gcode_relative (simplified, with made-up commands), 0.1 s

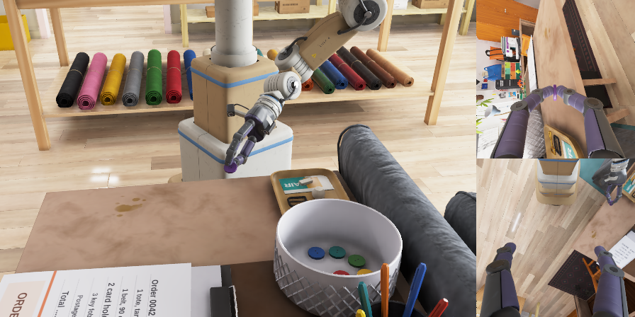R 347 2 438, 0 0 -100, 0 100 0, 126, tips 0 -74 146, 0 74 147. L 238 318 41, 85 31 -42, -33 -32 -89, 2, tips 0 9 146, 0 -10 147. Camera 727 1023 538, -51 -70 -49, -81 59 0

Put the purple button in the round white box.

T2 G91 G1 X-0.2 Y1.4 Z0.5 A0.0 B0.0 C0.0 S0.0
